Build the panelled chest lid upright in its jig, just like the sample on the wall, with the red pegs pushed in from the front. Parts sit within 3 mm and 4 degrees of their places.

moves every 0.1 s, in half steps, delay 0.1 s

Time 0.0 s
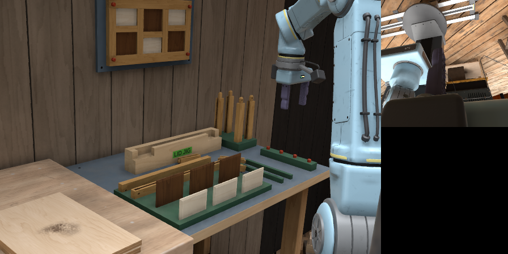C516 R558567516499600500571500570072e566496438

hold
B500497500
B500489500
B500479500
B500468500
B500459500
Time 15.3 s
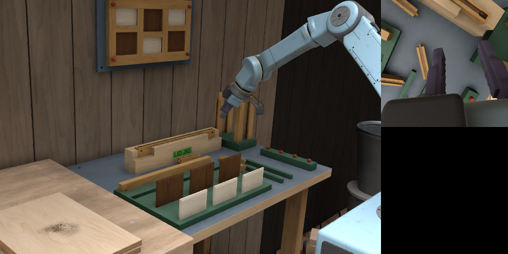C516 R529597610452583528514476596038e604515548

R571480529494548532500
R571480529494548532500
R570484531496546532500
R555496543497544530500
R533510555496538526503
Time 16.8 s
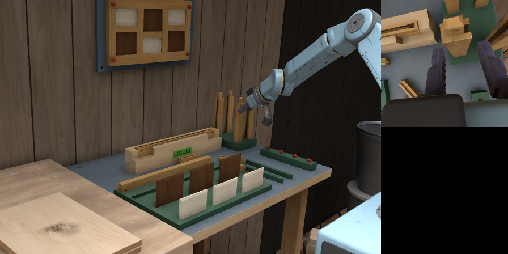C516 R545599633446564554571501570036e618520553

R486510518
R494506513
hold
R499500502500500500497
R500500500500500500464
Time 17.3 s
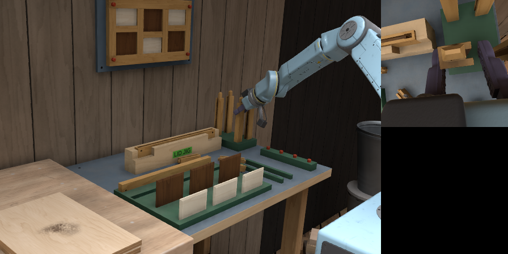C516 R543601637446564554571501570036e615525555

hold
hold
hold
hold
hold
R500480500
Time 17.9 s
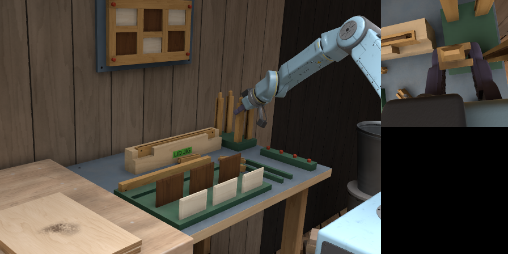C516 R543601637446564554571501570025e615525556

R496460499
R483450486
R466454470
R446468453
R431478440
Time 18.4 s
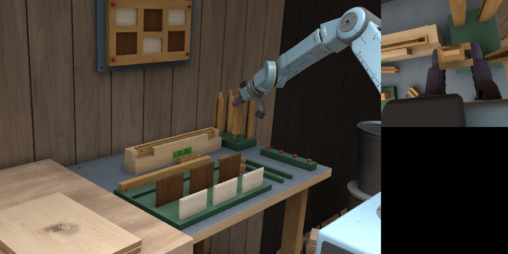C516 R539592633446564554571501570025e611518551

R425484434
R425484434
R423484433
R421484431
R423482431
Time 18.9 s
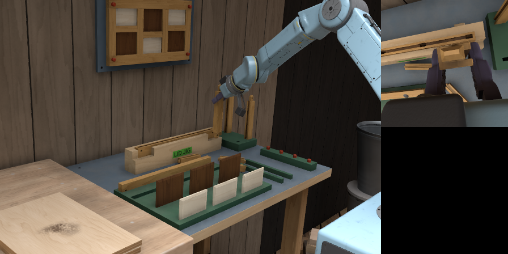C516 R519587616446564554571501570025e594508539

R425482434
R424484436
R425484434
R423484433
R423484433
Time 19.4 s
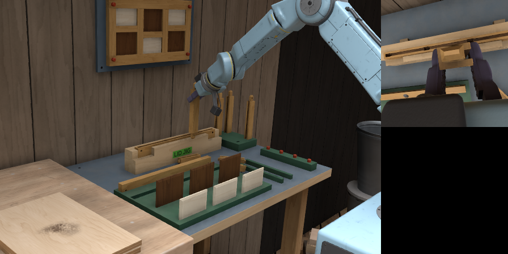C516 R498582597446564554571501570025e574504522

R423484433
R425484434
R425484434
R422484435503500499500
R421486452
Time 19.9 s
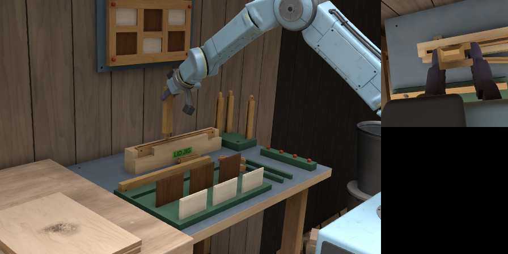C516 R477578578446564554571501570025e557505502

R423490473
R439496501
R458500518
R479500519
hold
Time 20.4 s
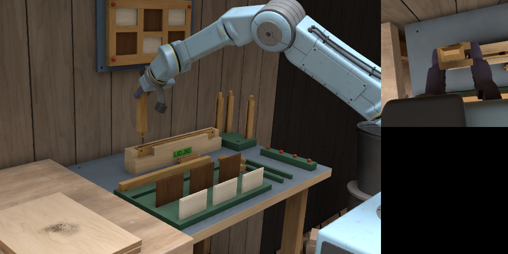C516 R459576573446564554571500570025e544516494

hold
hold
R499524502
R501544503
R501542503
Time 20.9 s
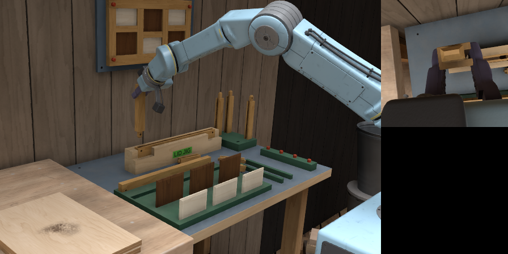C516 R458577574446564554571500570025e544518496

R500524500
R497510501
R497504503
R497500501
R496502499
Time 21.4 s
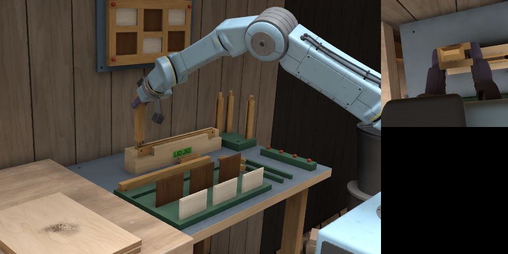C516 R458584575446564554571500570025e542521497

R498506499
R502510501
R504522501
R503532499
R503522499
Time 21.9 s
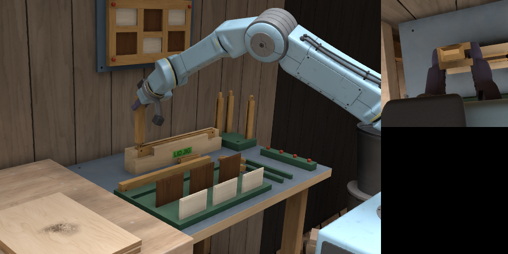C516 R458586574446564554571500570025e542522497

hold
hold
hold
R500502500499500497515
hold
